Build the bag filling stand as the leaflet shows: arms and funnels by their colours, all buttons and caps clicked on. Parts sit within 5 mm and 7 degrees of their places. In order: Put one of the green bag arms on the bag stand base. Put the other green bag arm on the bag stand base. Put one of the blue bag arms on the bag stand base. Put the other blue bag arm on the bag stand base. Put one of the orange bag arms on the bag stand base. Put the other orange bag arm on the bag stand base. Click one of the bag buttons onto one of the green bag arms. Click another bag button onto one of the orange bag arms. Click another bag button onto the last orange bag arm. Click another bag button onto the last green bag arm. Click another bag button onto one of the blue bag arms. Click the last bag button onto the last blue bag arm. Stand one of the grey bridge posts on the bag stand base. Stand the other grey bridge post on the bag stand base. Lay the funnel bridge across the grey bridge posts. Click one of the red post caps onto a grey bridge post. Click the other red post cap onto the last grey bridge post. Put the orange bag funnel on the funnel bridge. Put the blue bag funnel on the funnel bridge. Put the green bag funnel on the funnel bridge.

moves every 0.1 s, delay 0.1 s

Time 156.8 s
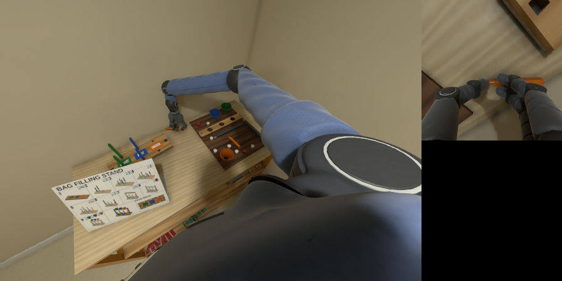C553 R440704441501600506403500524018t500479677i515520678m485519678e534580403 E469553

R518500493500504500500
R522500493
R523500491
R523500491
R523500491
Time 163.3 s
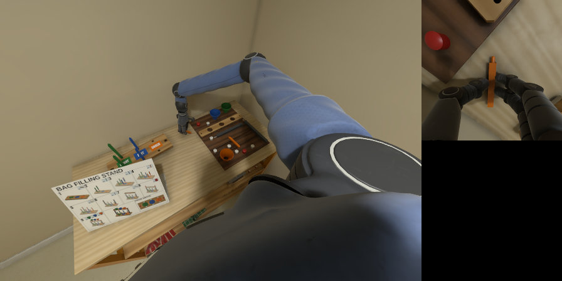C553 R451705438495600503470501405009t500484677i515515678m485515678e547569406 E469553

hold
hold
R500495499t500517493
R500492499
R500488499
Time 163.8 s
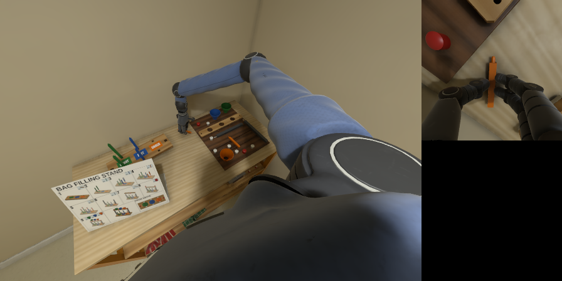C553 R451704438495600503470501405008t500485676i515515678m485515678e547569406 E469553

R500486498
R500487498
R500490499
hold
hold
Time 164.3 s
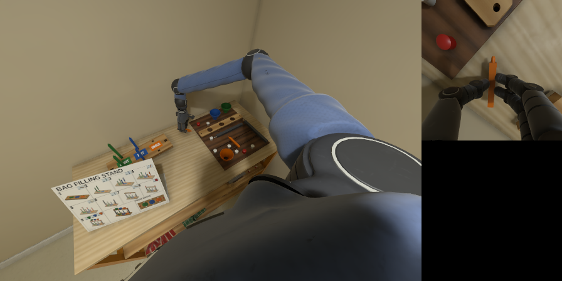C553 R451699438495600503470501405008t500484676i515515678m485515678e549566406 E469553

hold
R499486498
R499472495499502501500
R498459484495509504500
R498455473491516508500e534491499
